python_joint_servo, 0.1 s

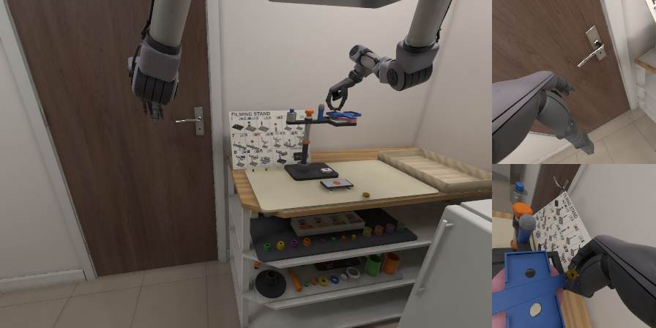R joints 28 25 78 51 -82 -48, 580 -379 305, 0 0 -100, 71 71 0, 18, tips 15 30 124, 22 63 125, 5 62 125, -12 43 56, -28 40 51. L joints 21 21 79 22 -64 -4, 592 425 272, 0 0 -100, -100 0 0, 96, tips 15 12 123, 26 -105 124, 5 -106 125, -16 -106 122, -40 -102 103. Torso joints 788. Base. Camera -417 247 471, 91 -18 -38, -19 -98 1
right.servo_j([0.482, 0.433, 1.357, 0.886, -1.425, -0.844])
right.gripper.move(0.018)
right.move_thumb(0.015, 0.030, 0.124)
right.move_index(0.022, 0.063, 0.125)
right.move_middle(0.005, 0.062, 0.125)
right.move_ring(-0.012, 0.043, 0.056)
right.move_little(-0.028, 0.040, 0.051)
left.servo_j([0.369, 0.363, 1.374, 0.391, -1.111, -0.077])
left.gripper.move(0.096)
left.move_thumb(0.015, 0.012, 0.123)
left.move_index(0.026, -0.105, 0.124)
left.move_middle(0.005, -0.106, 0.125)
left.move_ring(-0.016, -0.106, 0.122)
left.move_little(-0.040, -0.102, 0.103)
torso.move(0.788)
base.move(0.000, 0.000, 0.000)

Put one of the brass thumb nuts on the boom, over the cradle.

right.servo_j([0.452, 0.429, 1.399, 0.845, -1.389, -0.752])
right.gripper.move(0.003)
right.move_thumb(0.017, 0.042, 0.121)
right.move_index(0.021, 0.056, 0.123)
right.move_middle(0.005, 0.057, 0.123)
right.move_ring(-0.012, 0.042, 0.056)
right.move_little(-0.027, 0.039, 0.051)
left.servo_j([0.369, 0.364, 1.375, 0.391, -1.112, -0.077])
